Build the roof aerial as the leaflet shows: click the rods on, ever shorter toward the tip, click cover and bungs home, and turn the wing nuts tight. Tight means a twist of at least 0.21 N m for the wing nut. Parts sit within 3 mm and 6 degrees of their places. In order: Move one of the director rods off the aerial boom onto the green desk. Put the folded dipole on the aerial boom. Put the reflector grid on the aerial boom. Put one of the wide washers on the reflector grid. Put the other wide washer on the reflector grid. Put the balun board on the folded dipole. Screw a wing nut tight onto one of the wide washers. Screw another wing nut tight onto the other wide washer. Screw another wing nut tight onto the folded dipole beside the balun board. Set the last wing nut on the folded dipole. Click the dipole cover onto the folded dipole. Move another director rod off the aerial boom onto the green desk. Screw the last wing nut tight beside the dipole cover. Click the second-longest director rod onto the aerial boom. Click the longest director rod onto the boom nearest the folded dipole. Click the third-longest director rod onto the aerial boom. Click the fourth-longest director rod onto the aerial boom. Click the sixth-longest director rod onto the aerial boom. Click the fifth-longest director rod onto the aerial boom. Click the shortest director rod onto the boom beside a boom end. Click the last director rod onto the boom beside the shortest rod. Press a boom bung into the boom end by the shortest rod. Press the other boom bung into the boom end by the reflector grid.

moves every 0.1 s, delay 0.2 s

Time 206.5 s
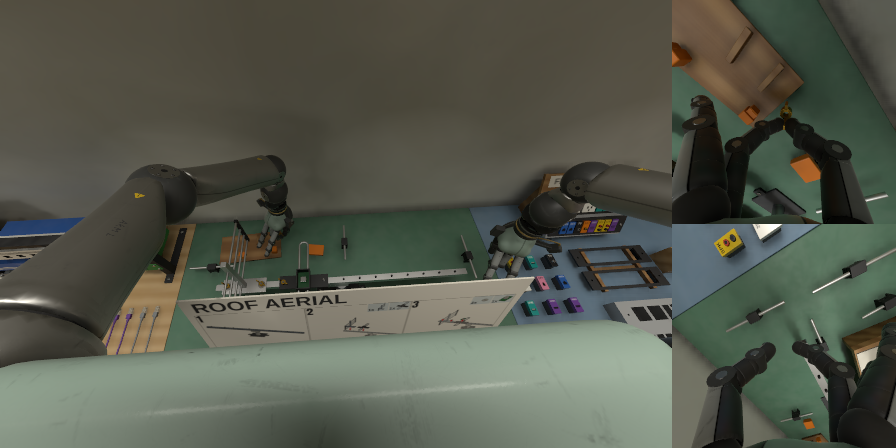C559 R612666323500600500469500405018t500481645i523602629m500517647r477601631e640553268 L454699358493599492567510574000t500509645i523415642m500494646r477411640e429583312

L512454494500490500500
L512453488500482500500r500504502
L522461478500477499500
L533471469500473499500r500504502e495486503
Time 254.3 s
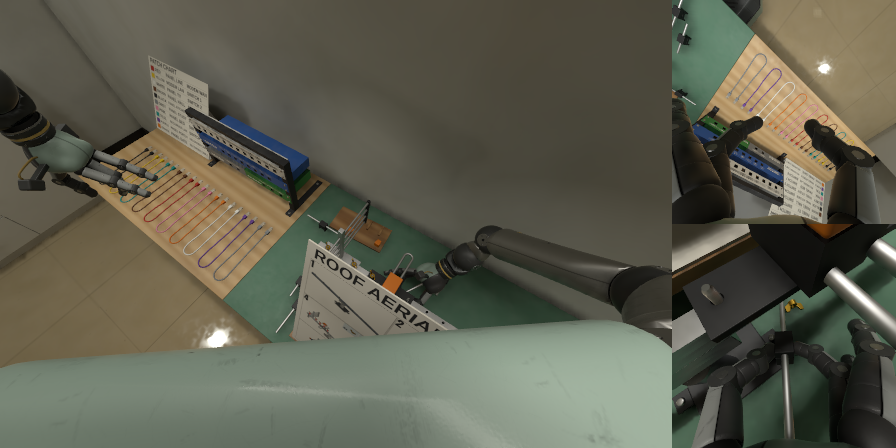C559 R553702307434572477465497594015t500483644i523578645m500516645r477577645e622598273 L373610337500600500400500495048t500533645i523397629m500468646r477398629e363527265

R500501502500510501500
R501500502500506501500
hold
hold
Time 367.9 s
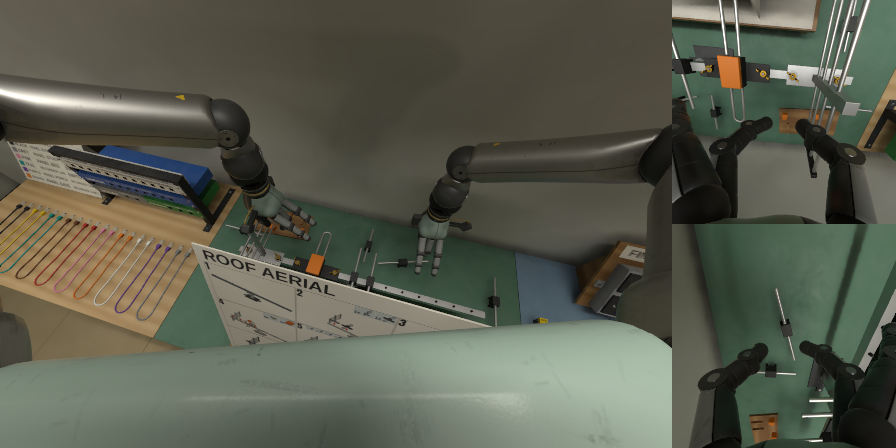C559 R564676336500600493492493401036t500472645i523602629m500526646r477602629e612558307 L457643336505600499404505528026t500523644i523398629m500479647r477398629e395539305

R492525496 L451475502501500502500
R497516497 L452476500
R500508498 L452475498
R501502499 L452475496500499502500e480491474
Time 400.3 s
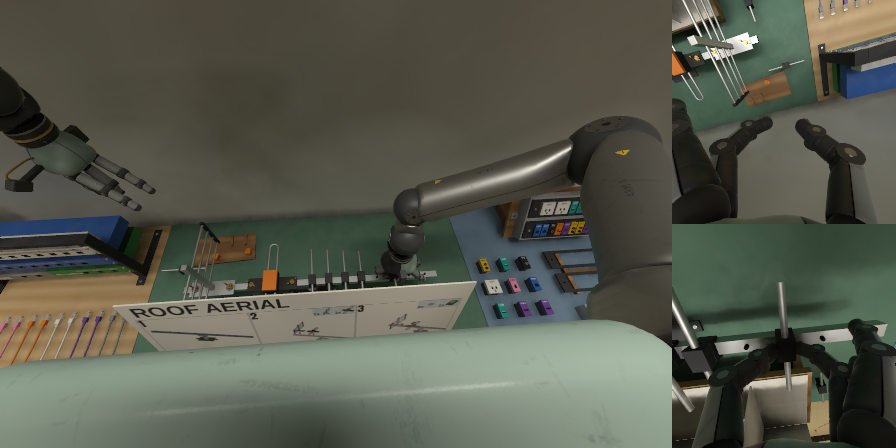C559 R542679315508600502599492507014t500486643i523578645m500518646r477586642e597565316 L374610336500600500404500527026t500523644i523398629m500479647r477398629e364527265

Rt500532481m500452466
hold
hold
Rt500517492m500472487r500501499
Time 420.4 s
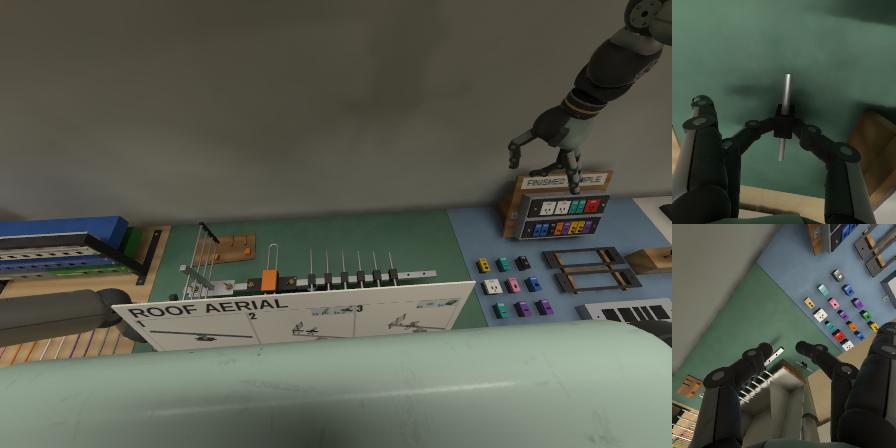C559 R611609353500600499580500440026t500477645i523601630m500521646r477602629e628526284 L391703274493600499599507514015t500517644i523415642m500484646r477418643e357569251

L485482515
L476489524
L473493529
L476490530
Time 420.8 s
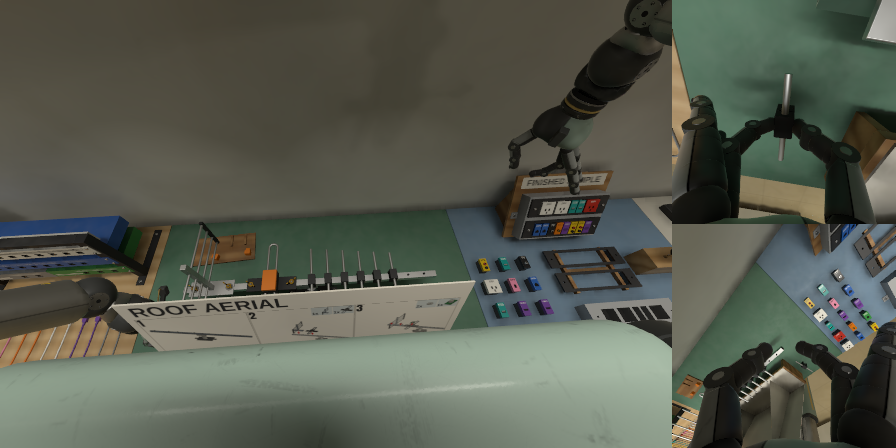C559 R611609353500600499580500440026t500477645i523601630m500521646r477602629e628526285 L386696279493600500599507514015t500517644i523414642m500484646r477422645e355564247

L485481527
L495468525
L504459521
L510453517
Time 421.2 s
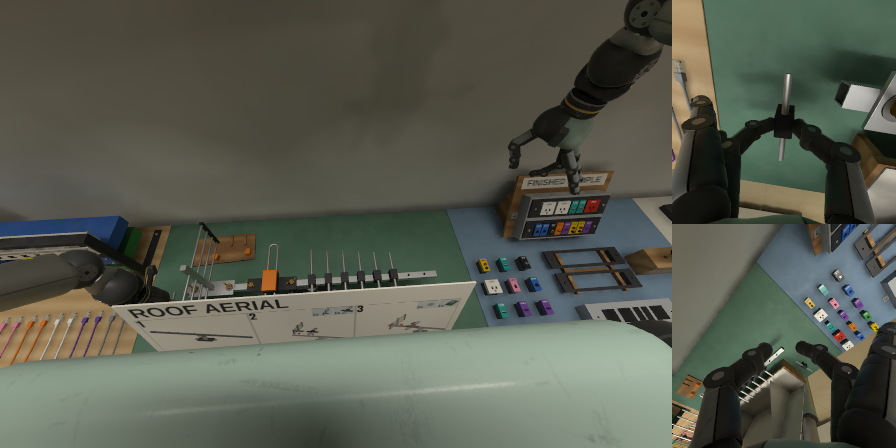C559 R611609353500600499580500440026t500477645i523601630m500521646r477602629e629526284 L378689291493600499599507514015t500517644i523414642m500484646r477422645e356562248

L514450514
L516449512
L516450512499500500500e500488507
L515449512e501487510
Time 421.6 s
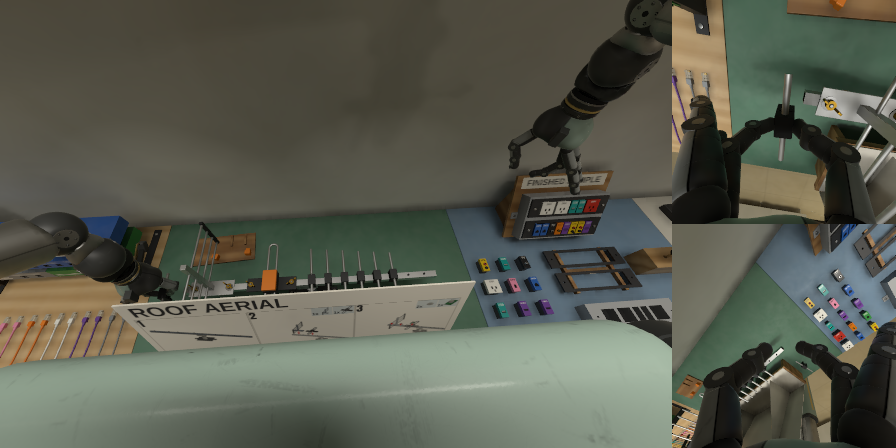C559 R611609353500600499580500440026t500477645i523601630m500521646r477602629e629526284 L382669299493600500599507514015t500517644i523414642m500485646r477422645e354557246

L513451510
L511454508
L507462506
Re499501502 L503470505e502487508
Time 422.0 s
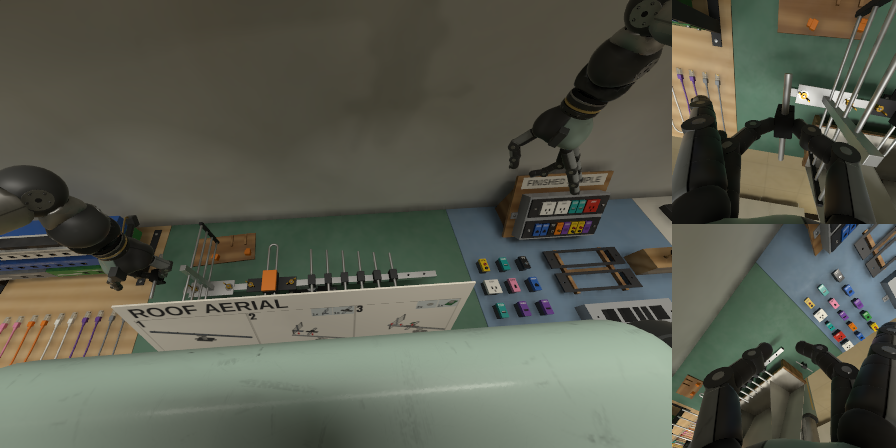C559 R611609353500600499580500440026t500477645i523601630m500521646r477602629e628526284 L388648304493600500599507514015t500517644i523414642m500484646r477422645e354552247

L501479503e502483506
L500483502e501485504
L500486499e501487502
L501486499e500486501
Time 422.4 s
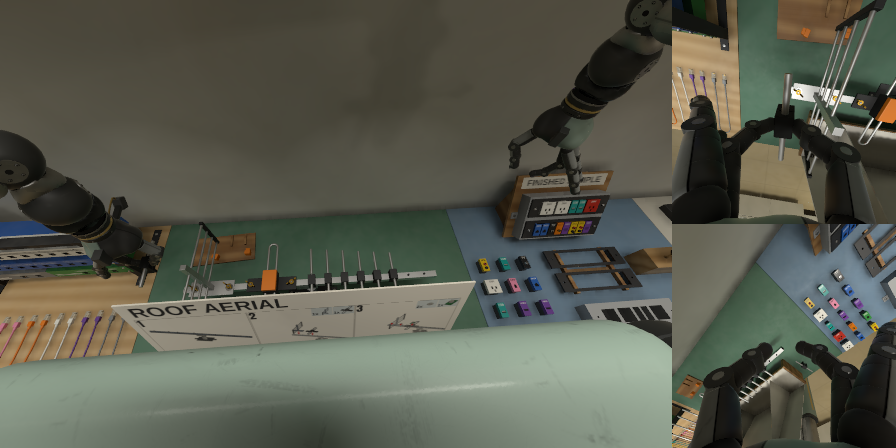C559 R611609353500600499580500440026t500477645i523601630m500521646r477602629e629527284 L389635306493600500599507514015t500517644i523414642m500484646r477422645e355547249

L501488499e501488502
L500494498499499500500
hold
hold
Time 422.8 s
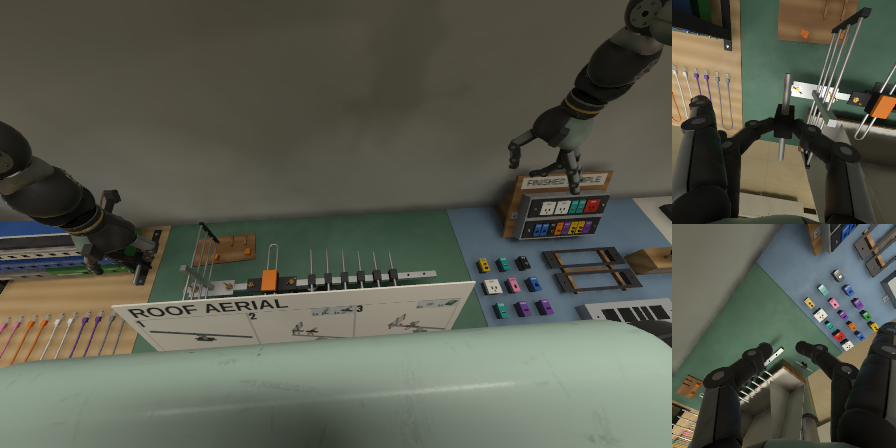C559 R611609353500600499580500440026t500477645i523601630m500521646r477602629e629527284 L389630306493600499599507514015t500517644i523414642m500484646r477422645e355542248

hold
L500499499 B499500496
B496499484
B492498467
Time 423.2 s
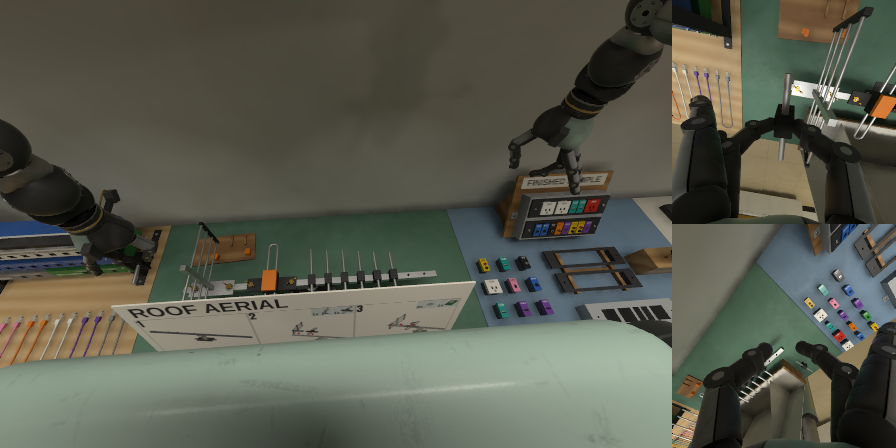C559 R611609353500600499580500440026t500477645i523601630m500521646r477602629e629527284 L389630306493600498599507514015t500517644i523414642m500484646r477422645e355541249

B488498452
B485498441
B483498434
R501499498501500500500 B483498434
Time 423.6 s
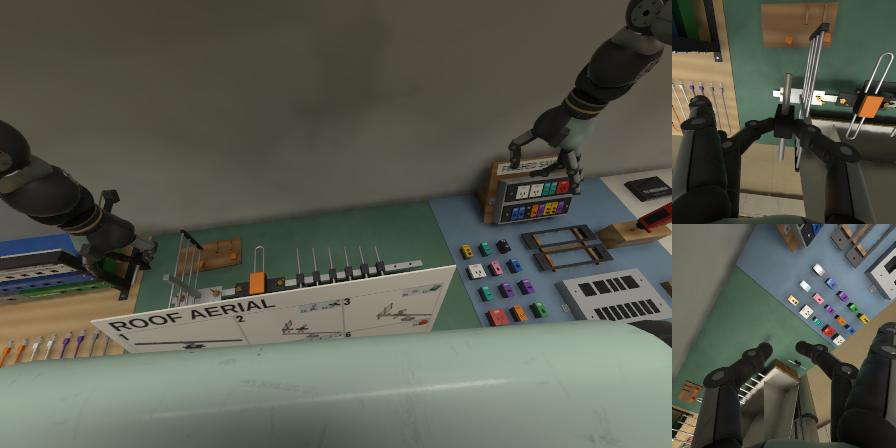C559 R611609353500600499580499440026t500477645i523601630m500521646r477602629e627527287 L389631305493600498599507514015t500517644i523413642m500484646r477422645e355542245

B484498438
B487498448
B491498461
B496499479
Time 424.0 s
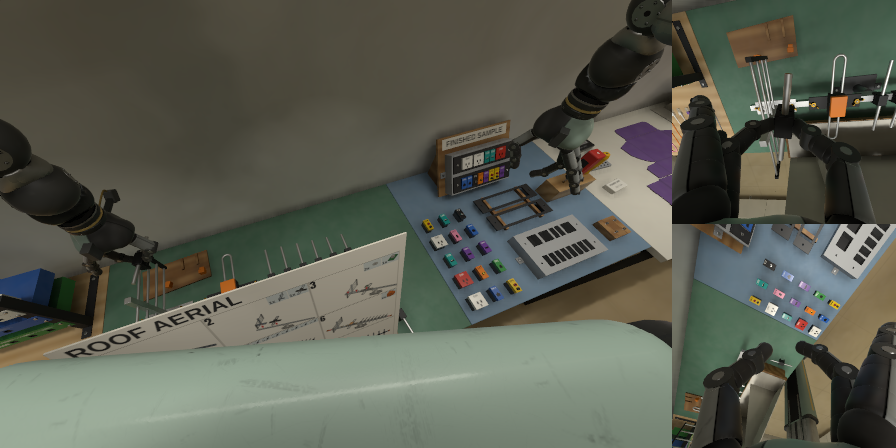C559 R610609354500600500580500440026t500477645i523601630m500521646r477602629e627527288 L389630306493600498599508514015t500517644i523413642m500484646r477422645e354542247

hold
L498501501501500499500
L498500500
hold
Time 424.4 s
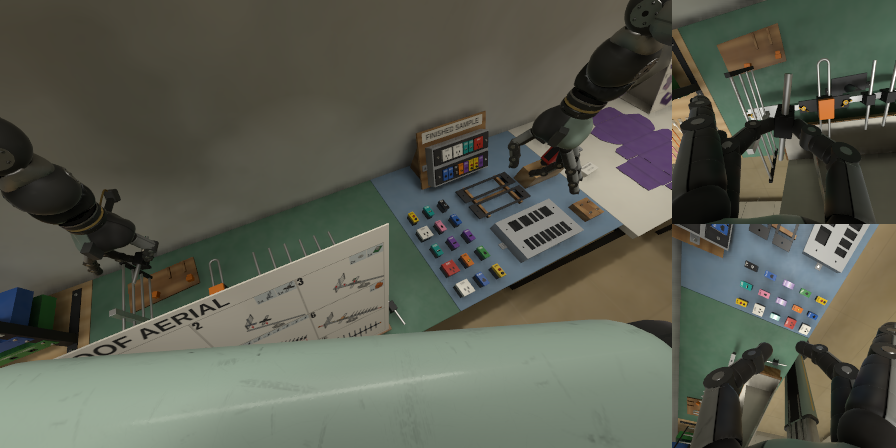C559 R610609354500600500580500440026t500477645i523601630m500521646r477602629e628527285 L389630306493600498599507514015t500517644i523413642m500484646r477422645e355541250

L501498496
hold
hold
hold
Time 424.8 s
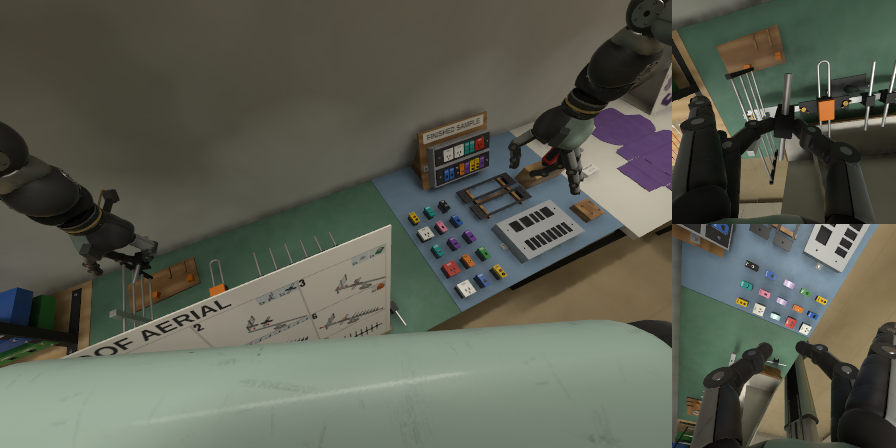C559 R611609353500600500580500440026t500477645i523601630m500521646r477602629e629527284 L389630306493600499599507514015t500517644i523413642m500484646r477422645e355542248

hold
hold
L506501500
L514502502500499500500
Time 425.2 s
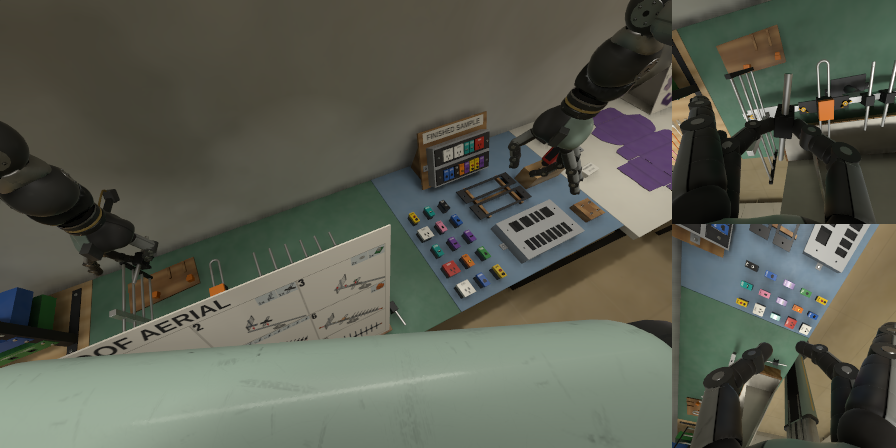C559 R611609353500600500580500440026t500477645i523601630m500521646r477602629e629527284 L389630306493600499599507514015t500517644i523413641m500484646r477422645e355542248

L523504505500496500500
L530507508500493500500
L537510510500487500500
L541511512501480500500
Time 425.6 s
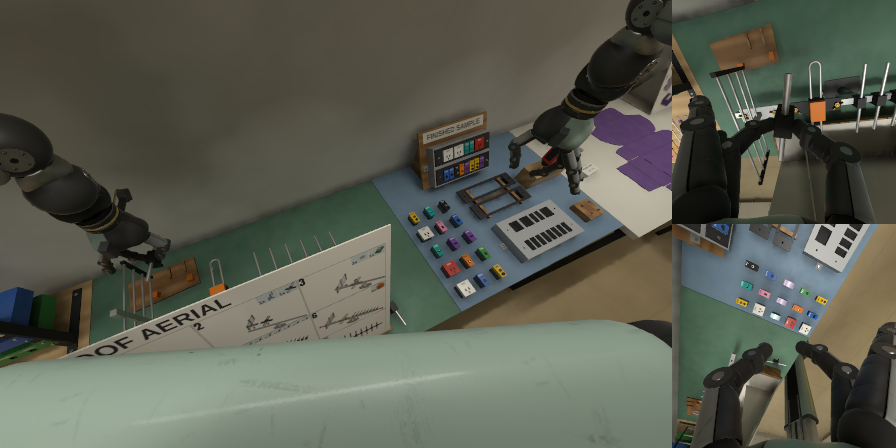C559 R611609354500600500580500440026t500477645i523601630m500521646r477602629e629527284 L396632308494600499598507518015t500517644i523413641m500484646r477422645e356540254

L543511512501472500500e525490548
L544511511500466500500
L543511511500464500500
L541511511501463499500
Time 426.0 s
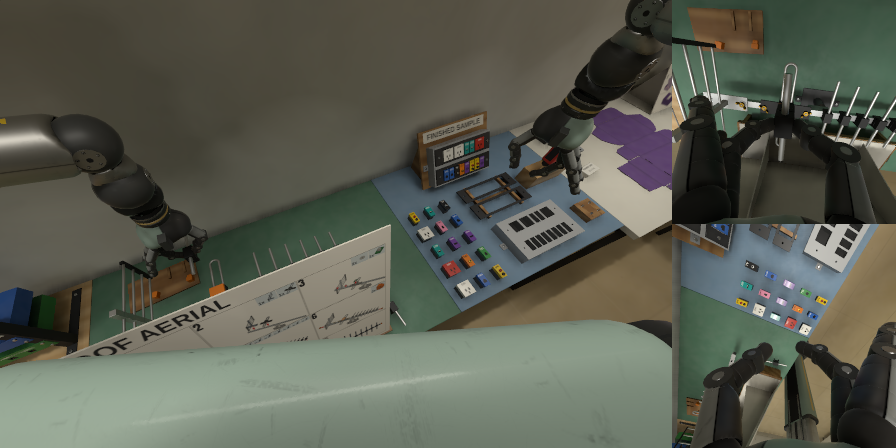C559 R611609353500600500580500440026t500477645i523601630m500521646r477602629e629527284 L414637313494600497586507550015t500517644i523413641m500484646r477422645e364536272

L540511511501462499500
L539510511501462500500
L540511511500462500500
L541511510500462500500e528510528
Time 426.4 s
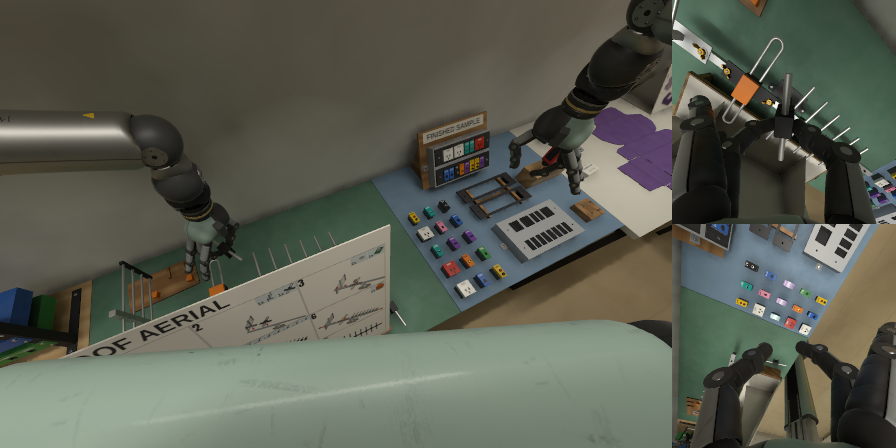C559 R611609353500600500580500440026t500477645i523601630m500521646r477602629e629527284 L432642318497600494547507588015t500517644i523413641m500484646r477422645e375537289

L540511510501463500500e529511525
L540510511501463500500e530513523
L539511510501462499500
L540510511501462499500
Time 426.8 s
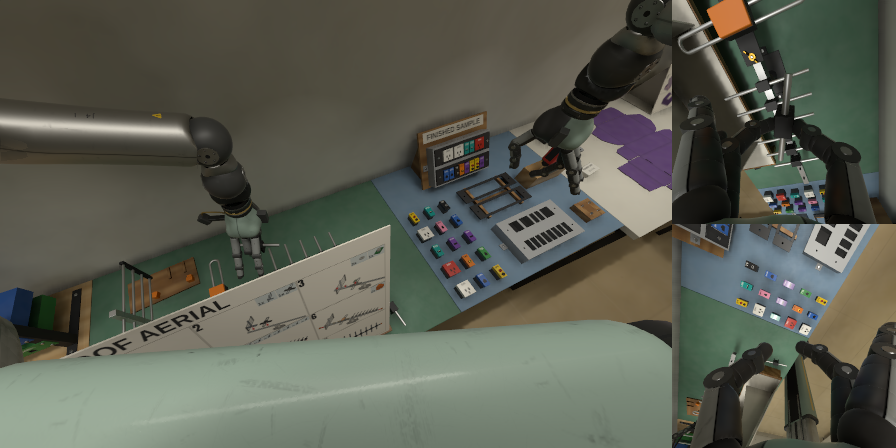C559 R611609353500600500580500440026t500477645i523601630m500521646r477602629e628527283 L450647323500600493493507600015t500517644i523413641m500484646r477422645e388542301

L540511510500462500500
L539511510500463500500
L539511510501463500500
L540511511501463500500e533517512
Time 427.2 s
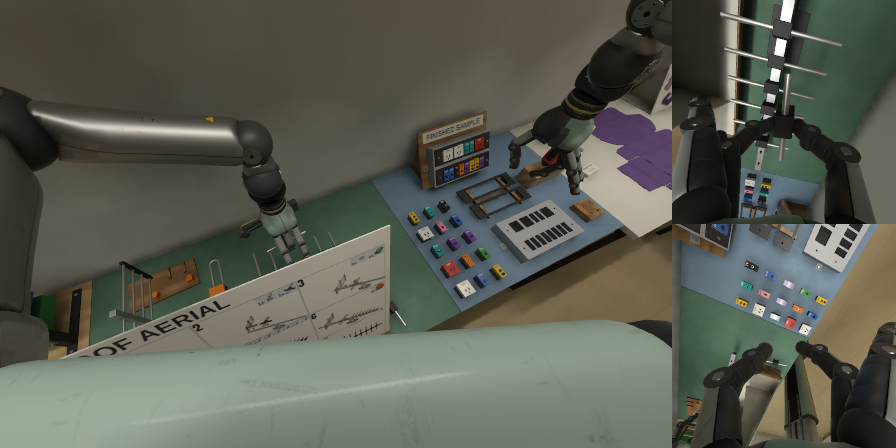C559 R611609353500600500580500440026t500477645i523601630m500521646r477602629e629527284 L468653328504600494441507580015t500517644i523413641m500484646r477422645e400550309

L541511511501462499500e535517511
L539510510501463499500e534516509
L539510509501463500500
L540510510501463500500
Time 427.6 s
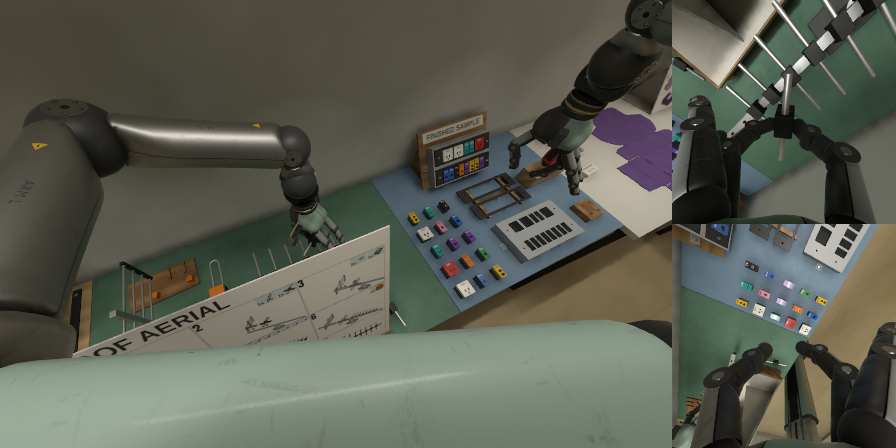C559 R610609353500600500580500440026t500477645i523601630m500521646r477602629e628527283 L486658333506600497407507536015t500517644i523413641m500484646r477422645e414558314

L543512511501464500500
L544512512501468500500
L545512512501474499500
L542513511501482499500
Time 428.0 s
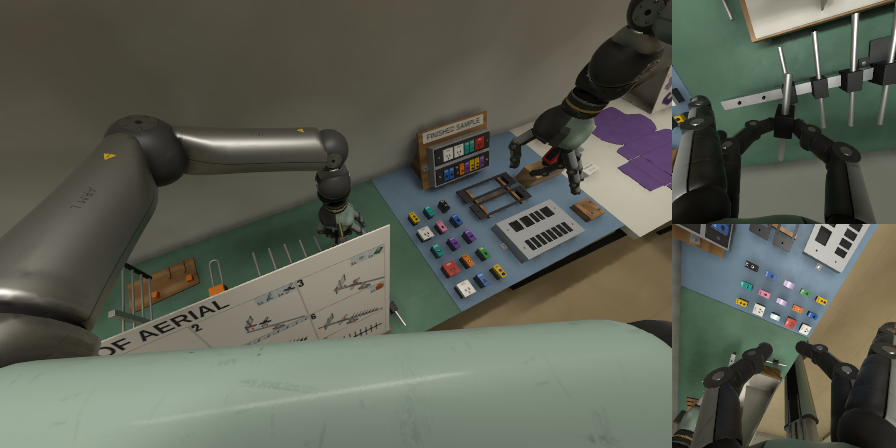C559 R610609353500600500580500440026t500477645i523601630m500521646r477602629e628527283 L504663338506600500402506483015t500517644i523413641m500484646r477422645e431565317

L534514508501490500500
L525515506501495500500
L513515503
L503514500
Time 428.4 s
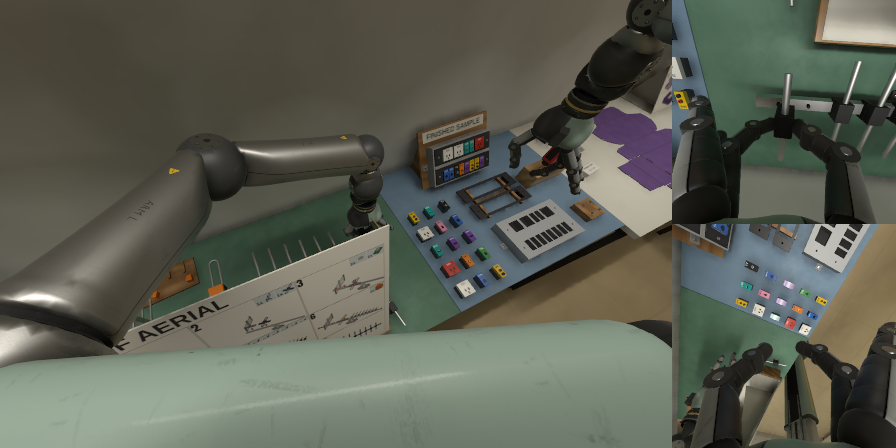C559 R610609353500600500580500440026t500477645i523601630m500521646r477602629e628527283 L521669343506600502409506460015t500517644i523413641m500484646r477422645e451571315

L498508499
hold
hold
hold
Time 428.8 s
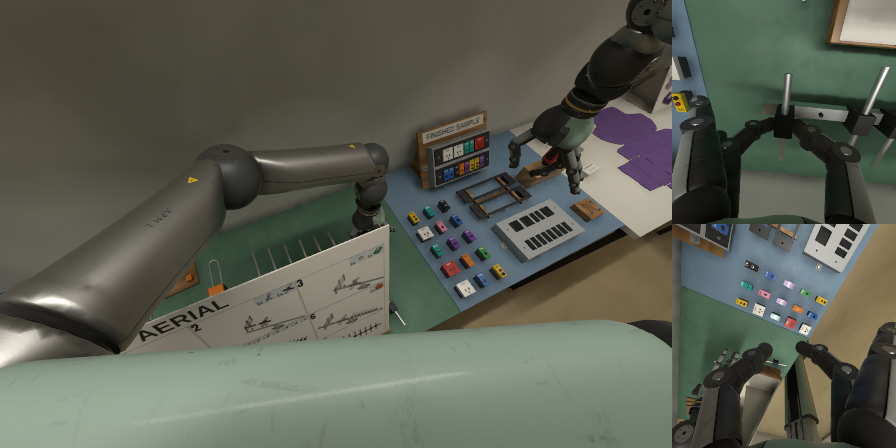C559 R610609353500600500580500440026t500477645i523601630m500521646r477602629e628527283 L524674344506600502409507459015t500517644i523413641m500484646r477422645e457574313

hold
L499499499
L498501499500500499500
L497503498500499498500
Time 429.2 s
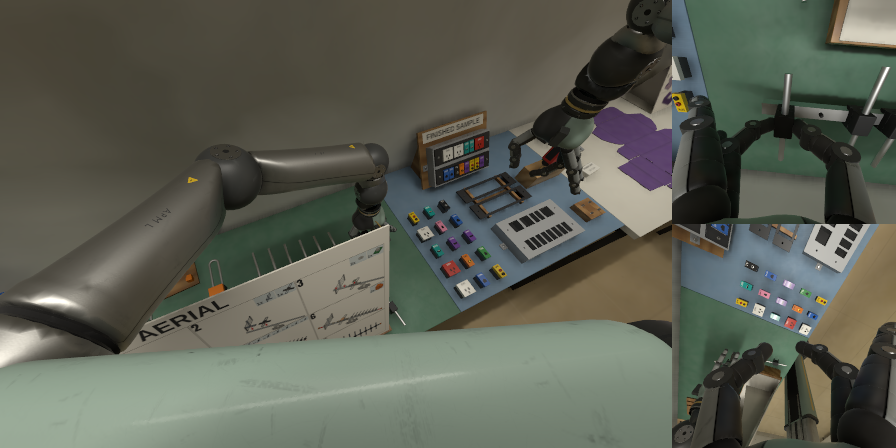C559 R610609353500600500580500440026t500477645i523601630m500521646r477602629e628527283 L524674344506600502409507459015t500517644i523413641m500484646r477422645e457574313

L497505497
L498505498
L499504498
L499503499
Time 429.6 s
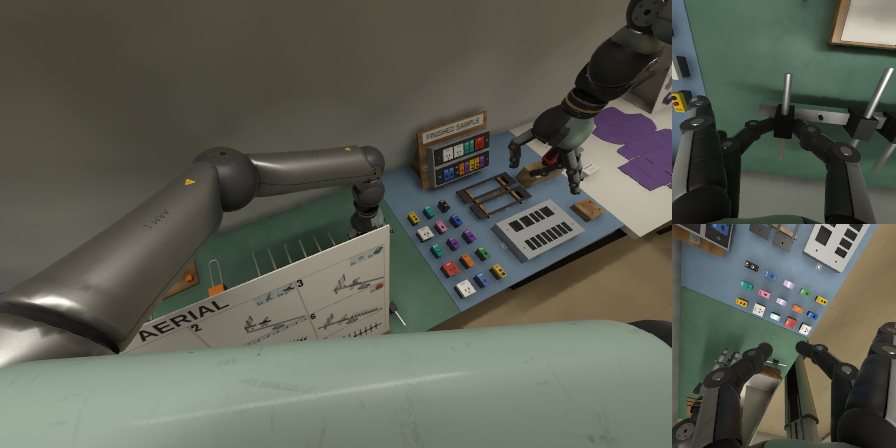C559 R610609353500600500580500440026t500477645i523601630m500521646r477602629e628527283 L523676343508600502409508458015t500517644i523413641m500484646r477422645e455576313

L499504499
L499504498
L499505498t500469482m500548463
L499507499
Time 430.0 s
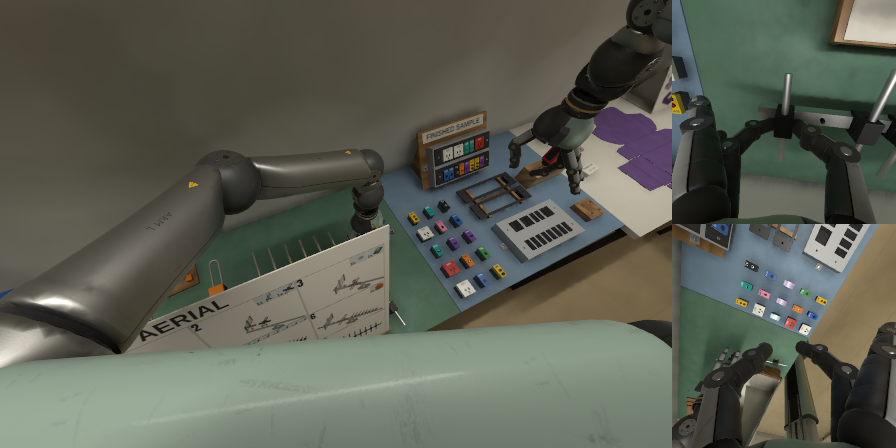C559 R610609353500600500580500440026t500477645i523601630m500521646r477602629e628527283 L523678343508600502409508459015t500517644i523413641m500484646r477422645e456577313

L499509499
L498512499
L499512499t500468481m500547465
L499512499
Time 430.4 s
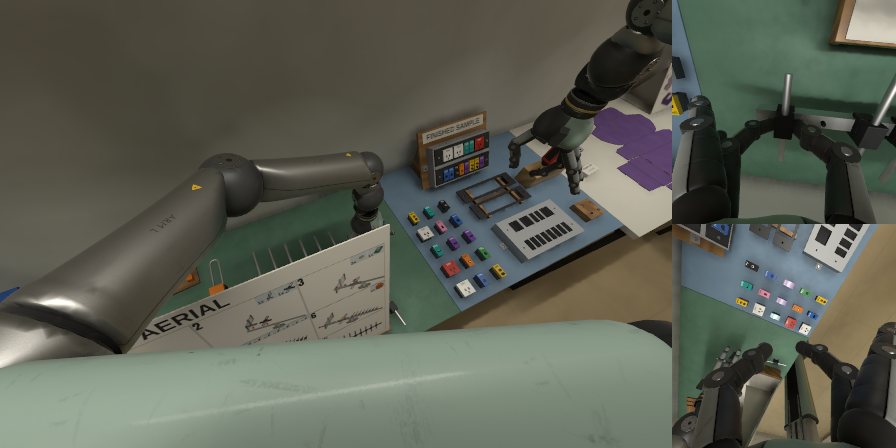C559 R610608353500600500580500440026t500477645i523601630m500521646r477602629e628527284 L523680344508600503409508459014t500517643i523413641m500485645r477422645e457578313

L499509499
L499505499e503499499
L499501499
L499498499
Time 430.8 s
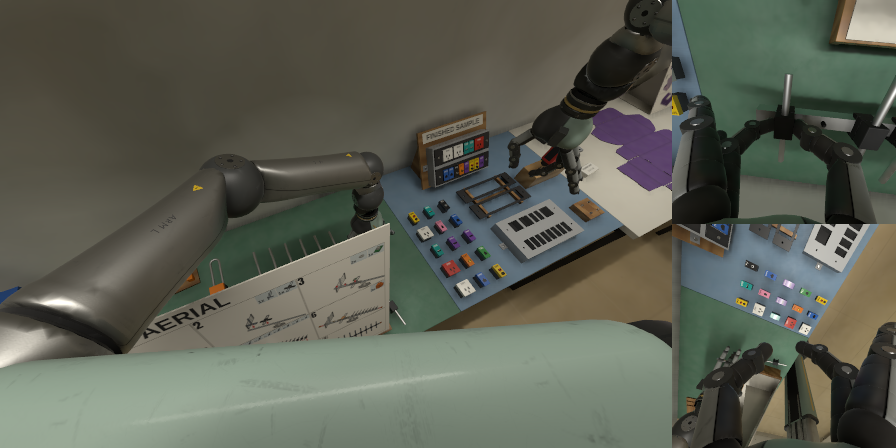C559 R610609354500600500580500440026t500477645i523601630m500521646r477602629e628527285 L524680344508600503409508459014t500517643i523413641m500485645r477422645e457578313

L499497499
hold
hold
hold
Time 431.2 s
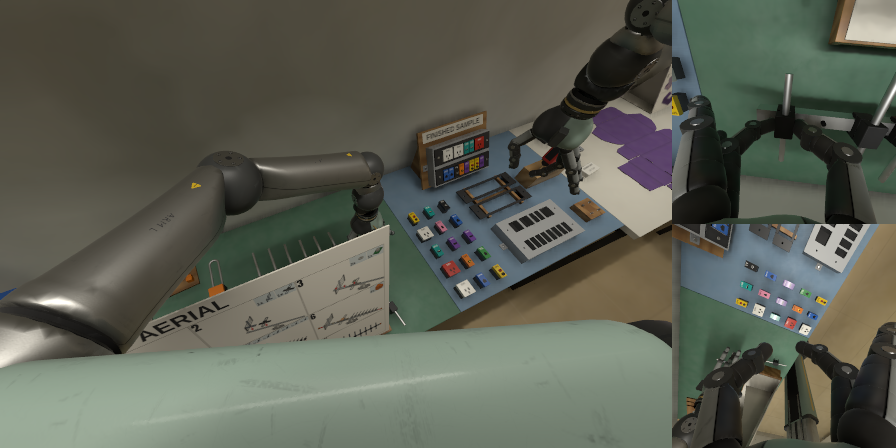C559 R610609353500600500580500440026t500477645i523601630m500521646r477602629e628527284 L523679343508600502409508459014t500517643i523413641m500485645r477422645e456577312

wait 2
L499499499t500482493i500499499m500527487
Lt500499500i500499500m500501500
Lt500501500m500500501
Li500499499m500500499
Lt500500499m500500499
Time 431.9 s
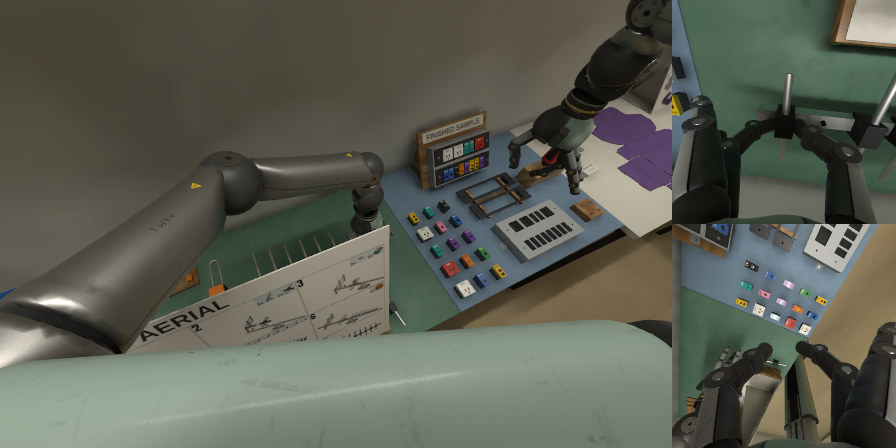C559 R610609353500600500580500440026t500477645i523601630m500521646r477602629e628527284 L523679343508600502409508459016t500518644i523414642m500484646r477422645e456577312

R498500498t500498500m500502500 L498499499t500500499m500500499
R495504495t500494500m500505500 L497493498
R491509491t500493500m500507500 L495485498
R485517486499501500500t500494500 L486480497
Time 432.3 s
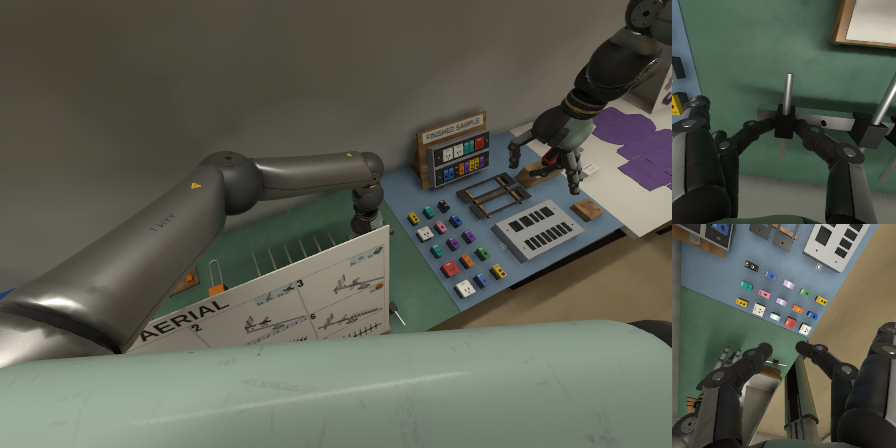C559 R610609353500600500580500440027t500477645i523601630m500521646r477602629e628527284 L523679343508600502409508459020t500520644i523413641m500482646r477422645e456577312

R480525482499502501500 L474479497i500499499m500501500r500498499
R474532478498503502500 L461478496t500501501i500492495m500498501r500487493
R471537475496504502500 L453477496t500502502i500488492m500497501r500484491
R471539474495505503500 L450478496499500501500t500503502i500488491m500497501r500485491e454485502
